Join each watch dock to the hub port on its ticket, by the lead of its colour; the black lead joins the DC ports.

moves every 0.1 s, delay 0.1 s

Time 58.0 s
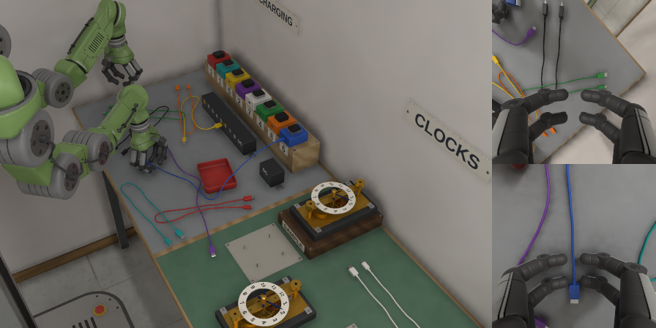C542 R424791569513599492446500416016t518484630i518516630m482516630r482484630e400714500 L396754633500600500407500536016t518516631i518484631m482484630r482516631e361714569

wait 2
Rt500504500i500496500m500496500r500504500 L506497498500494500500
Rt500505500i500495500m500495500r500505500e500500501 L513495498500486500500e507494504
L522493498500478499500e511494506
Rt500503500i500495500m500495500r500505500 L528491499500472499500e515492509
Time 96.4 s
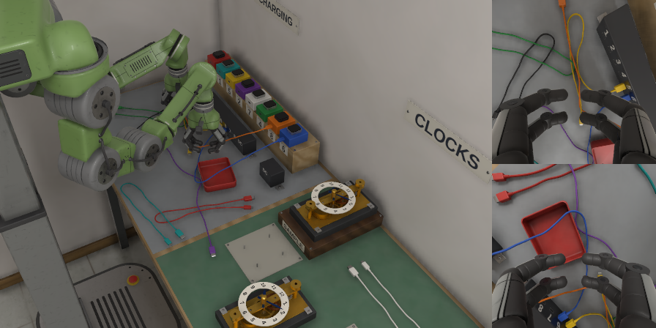C542 R472770562498600491401499510021t518482631i518518631m482518630r482482630e431718503 L448767606499599514600501501016t519516630i518484631m482484631r482516631e378718569

R546480457503500499500 L508530471501498499500
R546480458503500499500 L504527485500499499500
R545481458503500499500 L501520495
R541482461502500499500 L500510499
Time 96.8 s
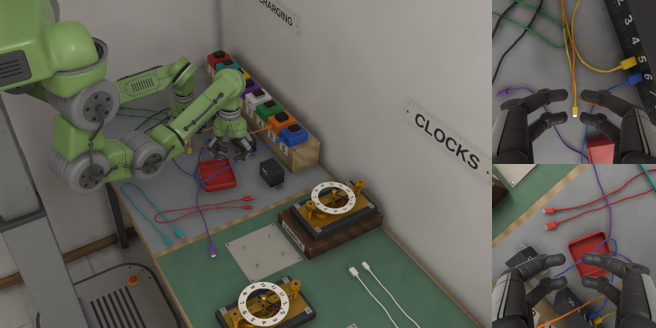C542 R492761544499600497401499510021t518482631i518518631m482518630r482482630e436714496 L451778596499599516600501504016t519516630i518484631m482484631r482516631e377723568

R536484466502500499500 L500503500
R527488474
R518492482501500500500
R509496491
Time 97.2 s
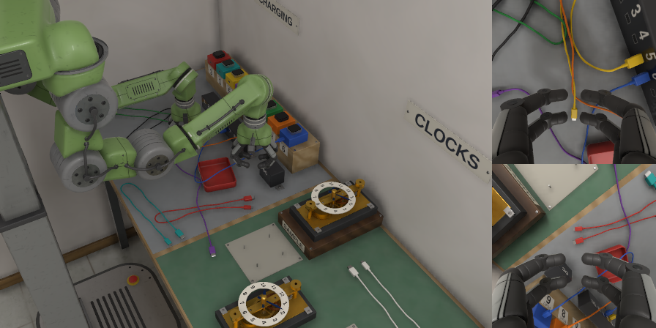C542 R506755531499600500401499510021t518482631i518518631m482518630r482482630e441711494 L451780596499599516600501504016t519516630i518484631m482484631r482516631e377723568

R502498497
hold
hold
hold
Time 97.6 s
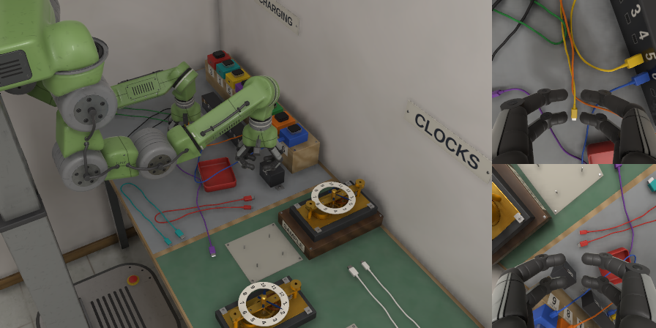C542 R507755530499600501401499510021t518482631i518518631m482518630r482482630e442711494 L451780596499599516600500504016t519516630i518484631m482484631r482516631e377723568

hold
R499500500 L499500500
R499500501 L498500501
hold
hold
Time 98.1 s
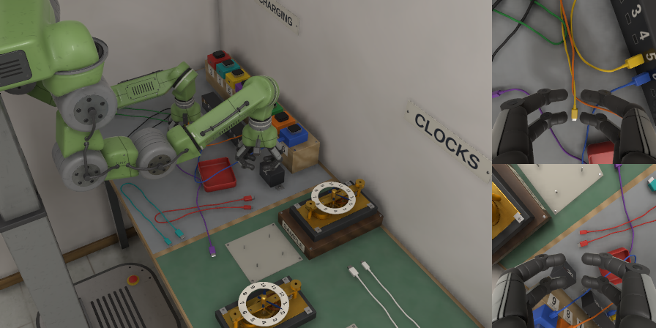C542 R507755530499600501401499510021t518482631i518518631m482518630r482482630e442711494 L451780596499599516600501504016t519516630i518484631m482484631r482516631e377723568

hold
L500503499501500500500
L500508499502500500500
L500513498503500500500
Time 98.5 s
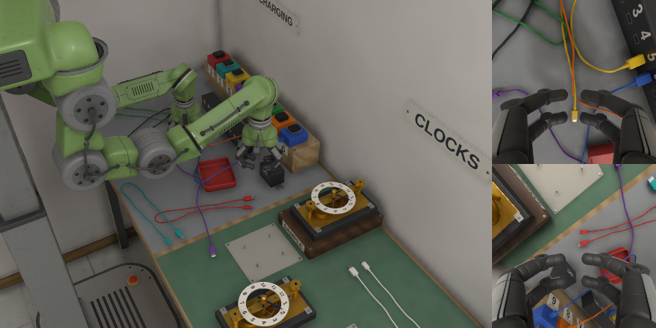C542 R507755530499600501401499510021t518482631i518518631m482518630r482482630e442711494 L451782596499599517600501504016t519516630i518484631m482484631r482516631e377724568

L500516498503500500500
L500517498503500500500
L500515499
L500511499
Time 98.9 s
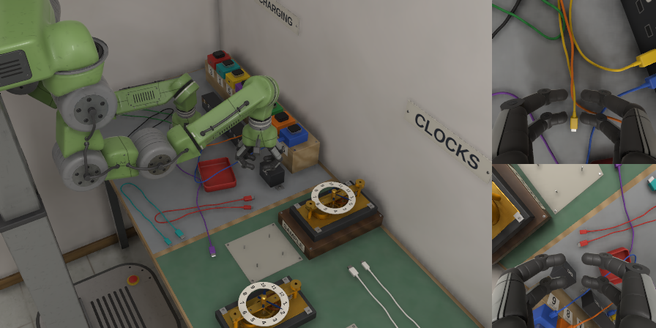C542 R507755530499600501401499510021t518482631i518518631m482518630r482482630e442711494 L451789596498598521600501504016t519516630i518484631m482484631r482516631e377726567

L499506500500500499500
L499502500
L499501500
hold
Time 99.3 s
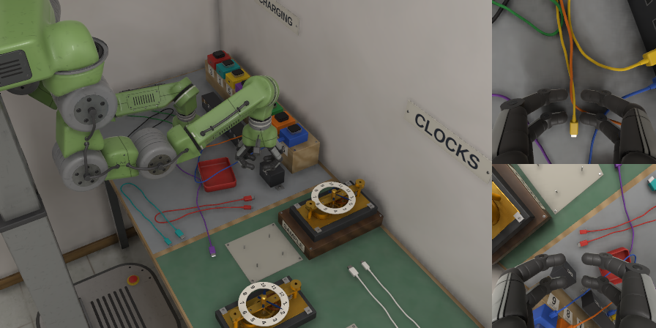C542 R507755530499600501401499510021t518482631i518518631m482518630r482482630e442711494 L452791596499598521600500504016t519516630i518484631m482484631r482516630e376727567

hold
L499501499t500495500i500505500m500505500r500496501
L499502499
Li500505500m500505500r500496501
Lt500497500i500505500m500505500r500498500
Lt500497500i500505500m500505500r500501500
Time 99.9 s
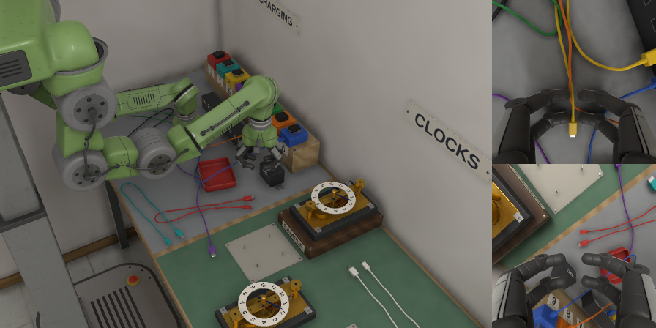C542 R507755530499600501401499510021t518482631i518518631m482518630r482482630e442711494 L452791596500598521600499504006t519511630i518489631m482488631r482514631e377727567

Lt500497500i500505500m500505500
Lt500496500i500505500m500505500
Lt500496500i500505500m500505500
L498502499t500496500i500506500m500505500
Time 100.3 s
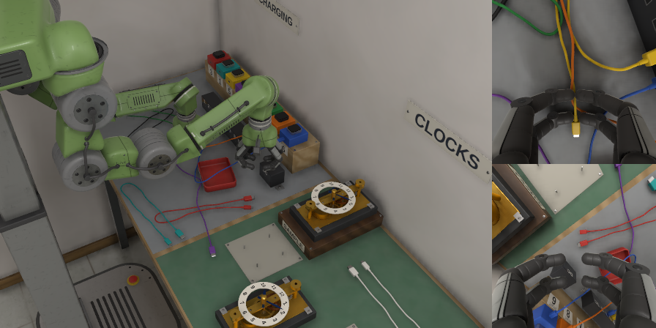C542 R507755530499600501401499510021t518482631i518518631m482518630r482482630e442711494 L452791596500598521600499504000t519507631i518494631m482494631r482515630e376727567

Lt500495500i500506499m500501500r500500501
Lt500495499m500499500
Lt500494499r500500501
Lt500496496i500508495m500504498r500496499
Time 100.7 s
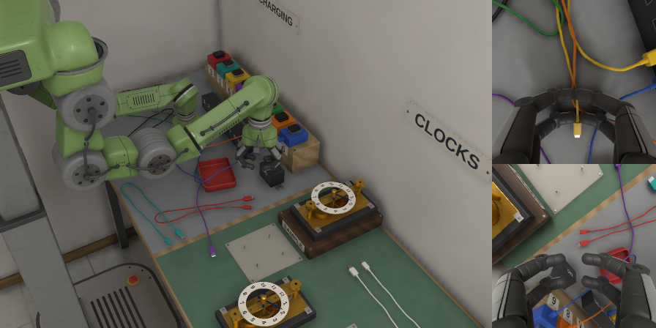C542 R507755530499600501401499510021t518482631i518518631m482518630r482482630e442711494 L452791596500598521600499504000t519505633i518494633m482495630r482515630e376727567

L498501499t500488490i500520485m500516489r500485492
L501493502t500480482i500531472m500527477r500473481
L503483505t500476478i500535464m500529471r500469474
L506469511499496500500r500469475
L506459516497489500500t500477478i500535464m500530470r500469474
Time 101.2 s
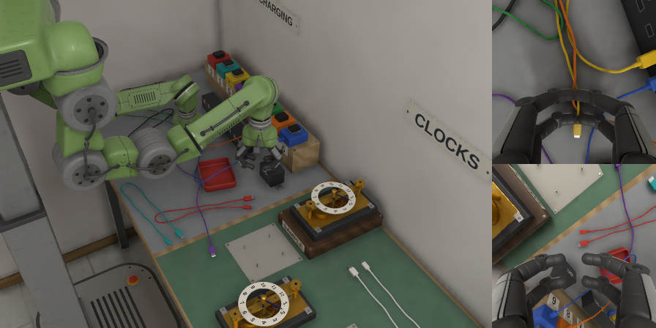C542 R507755530499600501401499510021t518482631i518518631m482518630r482482630e442711494 L453786597499598521600500504000t519504631i518495632m482498629r482513629e379725568

L502453522493477499500t500476478i500535464r500468474
L496453527490467498500
L494458530490459496500
L496468531493455496500m500530469
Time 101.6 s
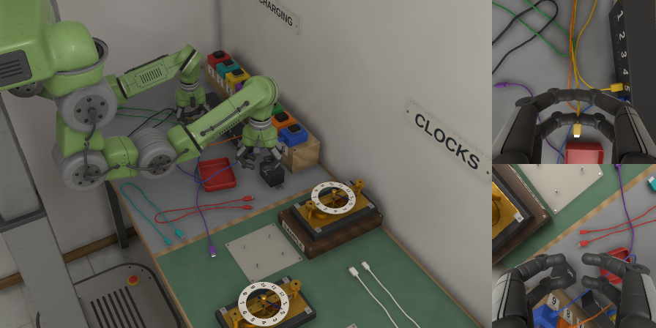C542 R507755530499600501401499510021t518482631i518518631m482518630r482482630e442711494 L453767607497600508591500541000t519504631i518496631m482498629r482513629e386717574

L502478532496453498500
L507486533499452500500
L512492533501453502500
L515496532502453503500
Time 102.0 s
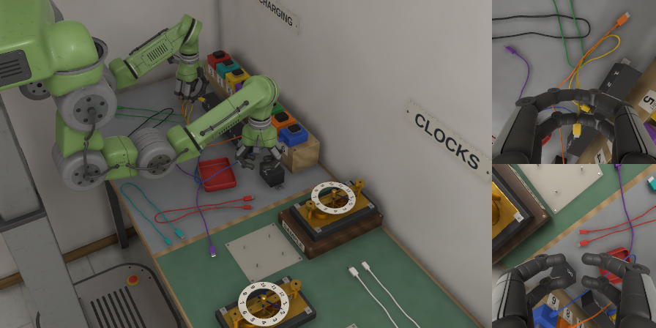C542 R507755530499600501401499510021t518482631i518518631m482518630r482482630e442711494 L455758621496600501542501591000t519504631i518496631m482498629r482513629e395715583

L517497531502453504500
L518497532501454504500
L519503529500460503500
L519510525500468502500
